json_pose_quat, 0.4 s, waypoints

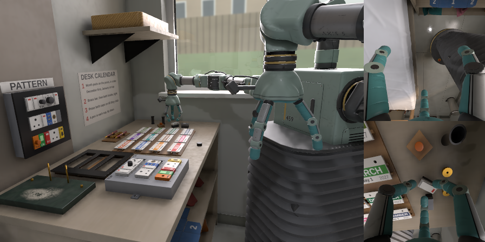R 364 -758 56, 0 0 -100, -93 -36 0, 39, tips 0 -28 147, 24 14 147, -24 14 147. L 360 220 228, 0 0 -100, 0 -100 0, 142, tips 0 82 147, 71 -41 147, -71 -41 147. Base. Camera 666 628 398, -24 -94 -24, -97 26 -3
{"right": {"position": [0.364, -0.758, 0.056], "rotation": [0.000, 0.824, -0.567, 0.002], "gripper": 0.039, "thumb": [0.000, -0.028, 0.147], "index": [0.024, 0.014, 0.147], "middle": [-0.024, 0.014, 0.147]}, "left": {"position": [0.360, 0.220, 0.228], "rotation": [0.001, -1.000, -0.001, 0.001], "gripper": 0.142, "thumb": [0.000, 0.082, 0.147], "index": [0.071, -0.041, 0.147], "middle": [-0.071, -0.041, 0.147]}, "base": [0.000, 0.000, 0.000]}

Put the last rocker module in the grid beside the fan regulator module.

{"right": {"position": [0.364, -0.755, 0.033], "rotation": [0.000, 0.814, -0.581, -0.003], "gripper": 0.040}, "left": {"position": [0.359, 0.220, 0.228]}}
